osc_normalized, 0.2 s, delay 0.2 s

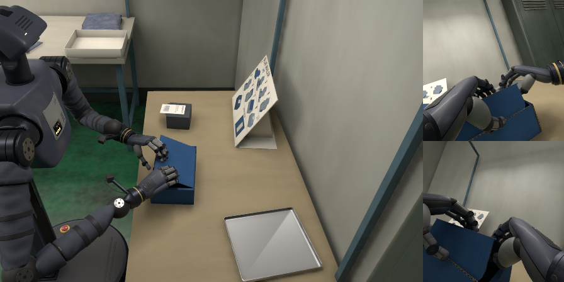R 481 -64 898, 49 70 -52, 64 12 76, 22, tips 6 29 123, 18 65 125, 4 66 126, -13 67 121, -29 64 109. L 432 -5 902, 49 -54 -68, -73 17 -66, 59, tips 15 -10 125, 21 -84 126, 4 -85 126, -13 -85 122, -27 -87 109. Base. Camera 532 -962 1780, 9 77 -63, 100 -8 4

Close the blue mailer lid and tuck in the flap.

[-0.012, -0.154, 0.041, -0.024, -0.003, 0.014, 0.32, -0.020, 0.029, -0.001, 0.000, -0.005, -0.006, 0.000, 0.000, 0.000, 0.000, 0.000, 0.000, 0.000, 0.000, 0.000, -0.010, 0.007, -0.023, -0.001, 0.011, -0.015, -0.24, 0.000, 0.000, 0.000, 0.000, 0.000, 0.000, 0.000, 0.000, 0.000, 0.000, 0.000, 0.000, 0.000, 0.000, 0.000, 0.000, 0.000, 0.000]
